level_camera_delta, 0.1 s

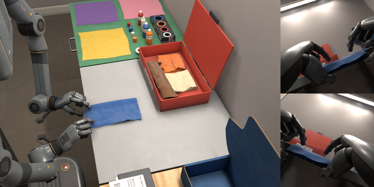R -200 974 745, 71 44 56, 45 -88 12, 25, tips 17 18 124, 26 75 125, 6 44 75, -13 40 67. L -228 976 845, 88 44 -17, -46 88 -11, 25, tips 17 -18 123, 26 -75 125, 6 -44 75, -13 -40 67. Base. Camera 971, 0 72 69, 100 -1 0

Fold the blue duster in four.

R498496499500500500501t500500500i500500500m500500499r500500500 L498496499500500500500t500500500i500500500m500500500r500500499 B500500500
